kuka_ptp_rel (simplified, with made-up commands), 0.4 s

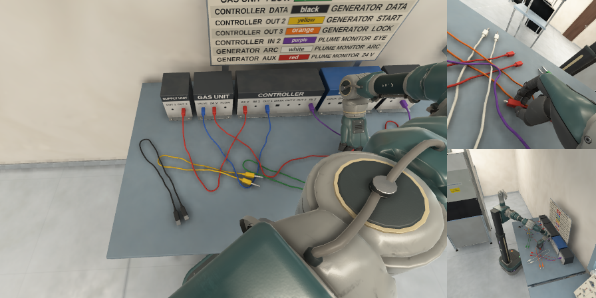R joints 78 96 -126 75 -73 85 11, 116 -598 818, -11 -7 -99, -80 60 5, 7, tips 14 38 123, 24 60 125, 6 60 124, -10 41 63, -21 39 57. Torso joints 737. Base. Head -37 60. Camera 103 -47 1441, 39 -30 -87, -61 -79 0

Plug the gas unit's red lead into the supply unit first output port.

PTP_REL {A1 1.41, A2 6.11, A3 9.54, A4 7.88, A5 -5.33, A6 9.18, A7 5.09}
GRIP(0.0)
SET_ring({ring_x 0.1, ring_y 0.1, ring_z -3.5})
SET_little({little_x -0.3, little_y 0.1, little_z -2.1})
